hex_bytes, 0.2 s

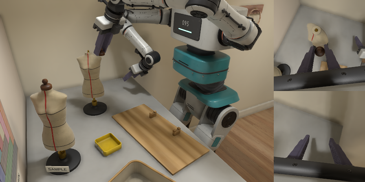R -47 526 1163, -48 66 57, 76 0 65, 64. L -161 275 888, -39 87 29, 59 -1 81, 32. Base. Camera 604, 0 47 88, 100 1 0

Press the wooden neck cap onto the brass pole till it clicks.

8008008008008008008038C37FB80F8238027BCD3B800800800
